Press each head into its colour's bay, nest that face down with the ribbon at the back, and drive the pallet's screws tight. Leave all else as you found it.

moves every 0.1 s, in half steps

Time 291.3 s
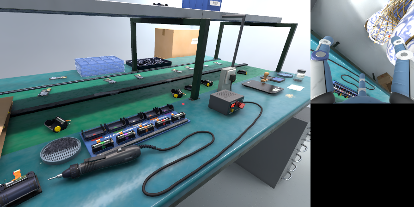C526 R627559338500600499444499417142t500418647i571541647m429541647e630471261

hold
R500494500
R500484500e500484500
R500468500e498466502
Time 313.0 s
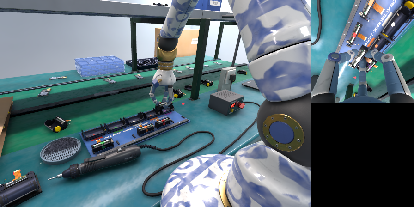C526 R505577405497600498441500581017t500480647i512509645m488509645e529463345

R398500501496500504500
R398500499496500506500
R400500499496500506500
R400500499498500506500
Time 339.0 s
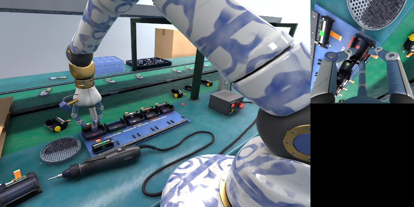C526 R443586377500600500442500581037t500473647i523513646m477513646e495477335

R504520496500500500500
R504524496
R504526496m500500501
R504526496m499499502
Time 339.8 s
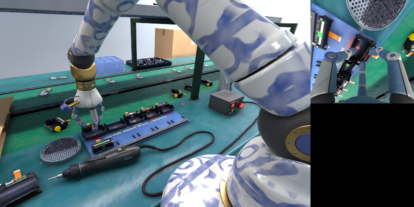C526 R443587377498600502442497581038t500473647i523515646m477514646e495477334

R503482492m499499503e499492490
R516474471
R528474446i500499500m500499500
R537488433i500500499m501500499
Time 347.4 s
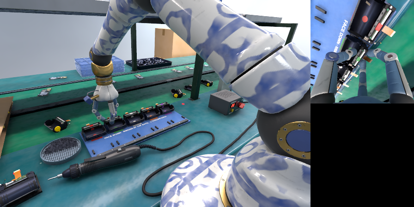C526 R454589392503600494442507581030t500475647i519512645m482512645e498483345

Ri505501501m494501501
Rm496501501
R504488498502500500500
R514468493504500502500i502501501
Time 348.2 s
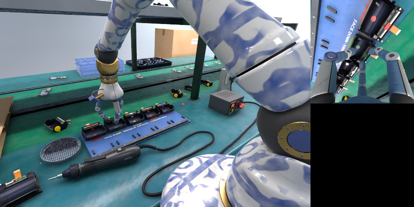C526 R460586389500600501442500581038t500473647i523514646m477514646e502474340

R504518496
R502522496
R504524496i501499501
R504526496498500498500
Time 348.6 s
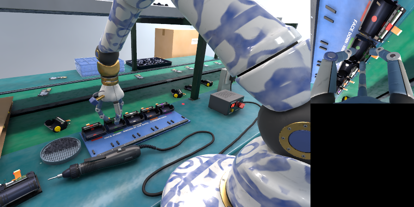C526 R460587389499600502442498581038t500473647i523515645m477514646e502474340

R504526496
Ri501498502m499499502
hold
Rm499498502
Ri501497503
Rm499498502
hold
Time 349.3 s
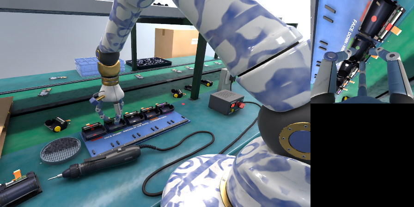C526 R460587389498600503442497581038t500473647i523514646m477514646e503473339

R502512496t500493500i507501503m493502502
R498484498494496494500t500488500i514504503m486505502
R490464495495484486500t500484500i522508502m479509501
R477458488494468478500t500484499i523511499m482510499
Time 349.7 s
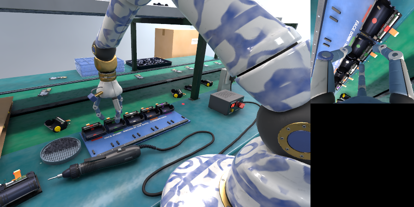C526 R459583388502600501438501579060t500462647i534517649m466518648e503473339

R468466478494456472500t500490500i510507498m492506499
R466476478494452470500i501503498
R466480476496452468500m502501499
R466486476496452468500
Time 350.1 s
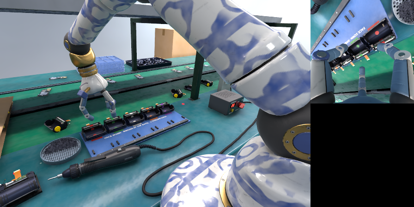C526 R452577383525597502416521550081t500452647i543524647m458524647e495479336

R466492476494452470500m501500500
R468496474494452470500i499500500
R468500474496452470500
R466504474496450470500
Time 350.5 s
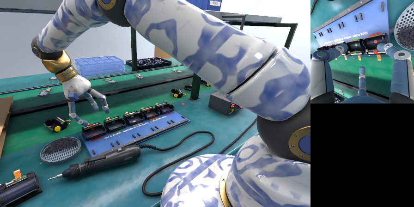C526 R446576378543590510410541517080t500452647i542524647m458524647e485489333

R468508476496452470500
R468512474496452470500
R468518474496450470500
R468524474494450470500
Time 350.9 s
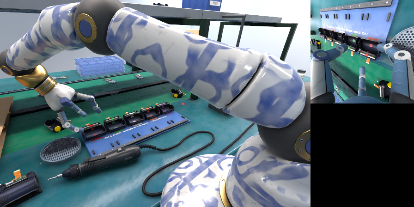C526 R440578374555580525421559484080t500452647i542524647m458524647e477501328

R472526476496454472500
R474526478496460476500
R481520483497470482500
R487514489497478486500
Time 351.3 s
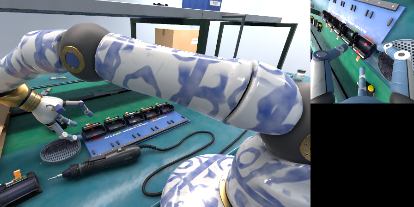C526 R435583370559572538438570463080t500452647i542524647m458524647e472512322

R494506494499488492500
hold
hold
hold
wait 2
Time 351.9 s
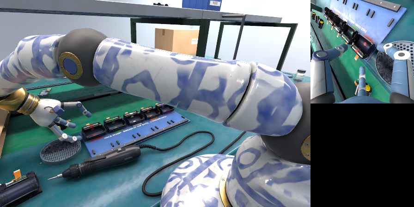C526 R434583370559570540441571461080t500452647i542524647m458524647e471513321

R515514507500496500500
R525528510500492500500
R525528510
R517518509
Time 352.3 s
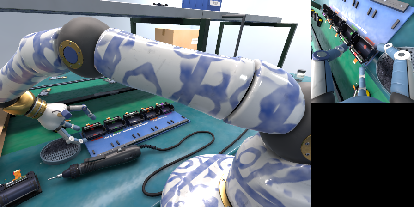C526 R438588371558570542443571459080t500452647i542524647m458524647e472509321

hold
R504502502
hold
hold
R500500500t500503500i498499500m502498500
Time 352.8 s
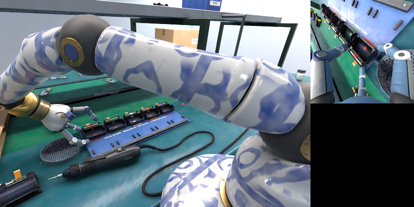C526 R439589372557570542443571459080t500452647i542524647m459524647e472509321

Rt500509500i493496500m507496500
Rt500502500i498499500m502499500
Rt500505499i493496499m507496499
Rt500504500i497498500m503498500
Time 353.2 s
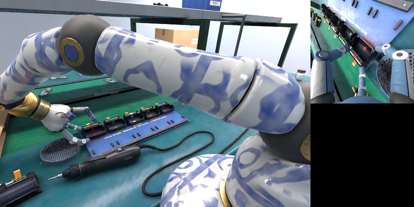C526 R439589372557570542443571459069t500458647i537521646m463521647e472509321

Rt500505500i496498500m504497500
Rt500501500m503499500
R502500502t500503499i493497499m507497499
Ri492496498m508496498
Rt500503499
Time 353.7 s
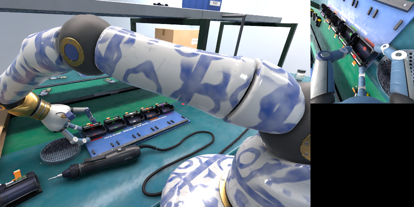C526 R439589372557571542443571459063t500464646i536519646m464519646e472509321

R500500500i493497499
hold
R502500500498500502500m507498499
R504492502493500511500
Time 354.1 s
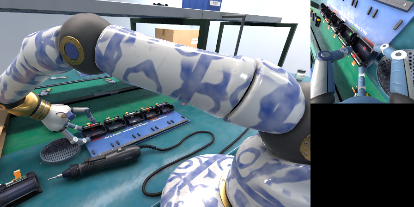C526 R439589372556572541442570458062t500464646i536519646m464518646e472508321

R506486506485502519500
R509480507480502525500
R507480508478502530500
R506480506478502530500
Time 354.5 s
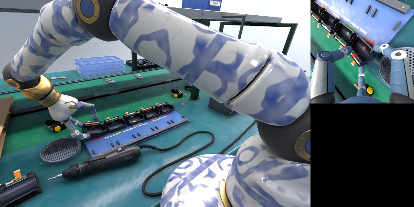C526 R440586373544584531431554451062t500464646i536518646m464518646e479495326

R508480503478502530500
R508482505476502530500
R506484506476502532500
R506486506478500532500
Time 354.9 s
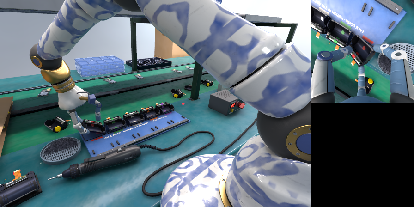C526 R441583373522597514421526445062t500464646i536518646m464518646e490483333

R506486506478500530500
R506486506476500530500
R508488505476500530500
R510490503478500530500
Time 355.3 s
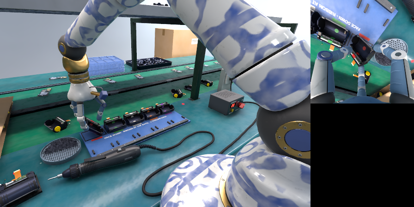C526 R442580374501600498418499443062t500464646i536518646m464518646e501476340

R512492501478500530500
R514492499476500530500
R518494497474500530500
R522498494474500528500
